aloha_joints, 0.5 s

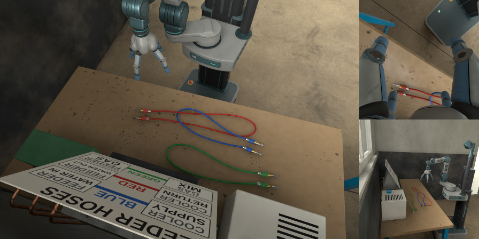R joints 58 -62 -10 120 0 70 -85, 419 -119 138, 0 0 -100, 0 100 0, 160, tips 0 -93 158, 93 0 158, 0 93 158, -93 0 158. Torso joints 539. Base. Camera 914 342 830, -39 -26 -88, -48 87 -4
[1.008, -1.087, -0.175, 2.100, -0.001, 1.216, -1.492, 1.00, 0.000, -0.093, 0.158, 0.093, 0.000, 0.158, 0.000, 0.093, 0.158, -0.093, 0.000, 0.158, 0.539, 0.000, 0.000, 0.000]

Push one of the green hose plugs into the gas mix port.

[1.008, -1.087, -0.175, 2.100, -0.001, 1.216, -1.492, 0.87, 0.000, -0.077, 0.157, 0.077, 0.000, 0.158, 0.000, 0.077, 0.158, -0.077, 0.000, 0.158, 0.539, 0.000, 0.000, 0.000]
